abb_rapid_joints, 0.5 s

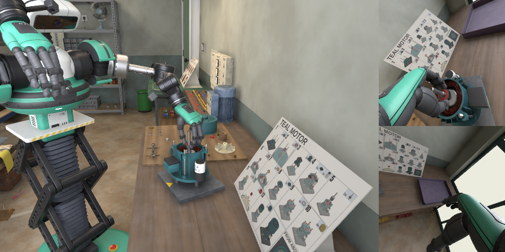R joints 109 60 -69 113 -99 96 -129, 461 -212 424, 0 0 -100, 100 0 0, 96, tips 15 -12 123, 21 106 124, 4 106 125, -13 107 122, -28 104 102. L joints 73 55 -72 108 50 -69 54, 548 192 168, 1 -2 -100, -100 1 -1, 24, tips 13 -27 124, 23 -65 125, 6 -65 125, -10 -43 56, -22 -42 51. Torso joints 304. Base. Camera 1041 -469 539, -56 75 -35, 80 60 0
T_ROB_R: MoveAbsJ [109.0,60.4,-69.4,113.3,-99.1,95.5,-129.3], vmax, fine, tool0;
T_ROB_R: g_MoveTo 96.0;
T_ROB_R: Set_thumb [15.0,-12.0,123.1];
T_ROB_R: Set_index [21.1,105.6,124.2];
T_ROB_R: Set_middle [4.0,106.3,125.3];
T_ROB_R: Set_ring [-12.5,106.7,121.6];
T_ROB_R: Set_little [-28.1,104.4,102.2];
T_ROB_L: MoveAbsJ [72.7,55.2,-72.1,107.7,49.9,-69.2,54.2], vmax, fine, tool0;
T_ROB_L: g_MoveTo 23.8;
T_ROB_L: Set_thumb [13.5,-26.5,123.7];
T_ROB_L: Set_index [23.4,-65.2,125.4];
T_ROB_L: Set_middle [5.6,-65.4,124.9];
T_ROB_L: Set_ring [-10.0,-43.4,55.6];
T_ROB_L: Set_little [-21.9,-42.0,50.8];
Set_torso [304.2];
Set_base [0.0,0.0,0.0];

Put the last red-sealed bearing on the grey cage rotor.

T_ROB_L: MoveAbsJ [70.9,55.0,-72.8,107.1,48.0,-67.5,54.9], vmax, fine, tool0;
T_ROB_L: g_MoveTo 26.0;
T_ROB_L: Set_thumb [13.7,-24.5,124.0];
T_ROB_L: Set_index [23.4,-67.0,125.6];
T_ROB_L: Set_middle [5.5,-67.1,125.1];
T_ROB_L: Set_ring [-10.4,-43.0,55.8];
T_ROB_L: Set_little [-21.2,-41.2,51.4];
